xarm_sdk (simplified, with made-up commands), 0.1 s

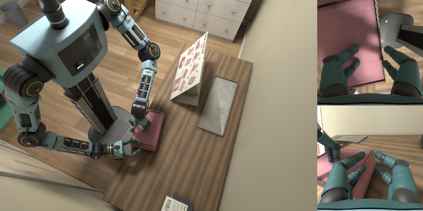R 433 -138 96, 77 62 -15, 61 -78 -15, 18, tips 18 -17 131, 19 17 131, -19 17 131, -19 -17 131. L 365 -20 87, -7 -1 -100, -99 -9 7, 52, tips 19 37 131, 19 -32 131, -19 -31 130, -19 37 131. Base. Camera 668 -311 1113, -24 40 -89, 85 53 0
right.set_servo_cartesian([433.4, -138.1, 96.2, -136.9, -77.7, -4.6])
right.set_gripper_position(134)
right.move_thumb(18.2, -16.9, 131.1)
right.move_index(18.6, 16.9, 131.0)
right.move_middle(-18.6, 17.1, 130.7)
right.move_ring(-18.6, -17.3, 131.2)
left.set_servo_cartesian([365.2, -19.8, 87.5, 176.1, -0.1, -84.7])
left.set_gripper_position(396)
left.move_thumb(18.7, 36.8, 130.9)
left.move_index(18.6, -31.5, 130.7)
left.move_middle(-18.6, -31.1, 130.5)
left.move_ring(-18.6, 36.6, 131.1)
base.move(0.0, 0.0, 0.0)

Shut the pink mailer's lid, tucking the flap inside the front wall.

right.set_servo_cartesian([436.0, -141.7, 119.6, -136.6, -77.7, 0.2])
right.move_index(18.6, 16.7, 131.0)
right.move_middle(-18.6, 17.2, 130.4)
right.move_ring(-18.6, -18.8, 132.1)
left.set_servo_cartesian([368.6, -17.6, 112.1, 176.1, 0.0, -85.4])
left.set_gripper_position(477)
left.move_thumb(18.7, 36.2, 131.8)
left.move_index(18.6, -42.5, 131.7)
left.move_middle(-18.6, -45.1, 131.4)
base.move(0.2, -0.2, 0.0)
